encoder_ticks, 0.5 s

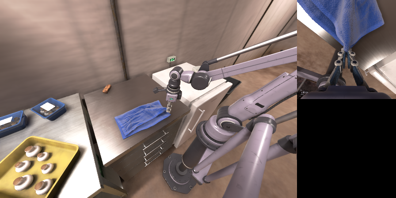R joints -14 -13 126 0 90 -18, 254 62 68, 0 0 -100, 53 -85 0, 3. Camera 59 422 521, 52 -51 -69, -70 -72 0
1891,1895,3478,2047,3070,1840,3

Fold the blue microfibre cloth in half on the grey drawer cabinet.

1891,1893,3474,2048,3070,1840,43
